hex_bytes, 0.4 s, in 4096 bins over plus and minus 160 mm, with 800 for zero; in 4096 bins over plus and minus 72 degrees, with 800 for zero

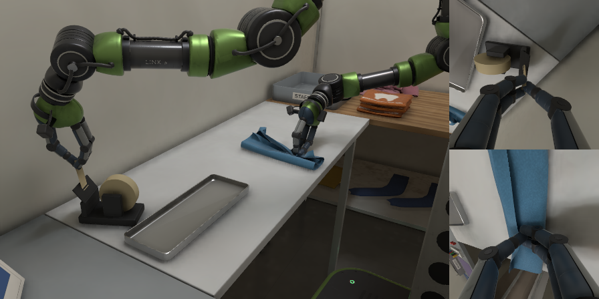R 217 442 1027, -35 85 -40, 56 53 64, 0, tips 0 -3 145, 12 2 145, -12 1 146. L -304 332 715, 10 98 20, -99 9 7, 0, tips 0 6 146, 12 -4 147, -12 -3 147. Base. Camera 470, 0 39 92, 100 -1 0

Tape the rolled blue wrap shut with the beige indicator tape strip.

800800800800800800FFF8008008008008008008008008007B47EA6D27FE80280CFFF800800800800800800800800800800800800
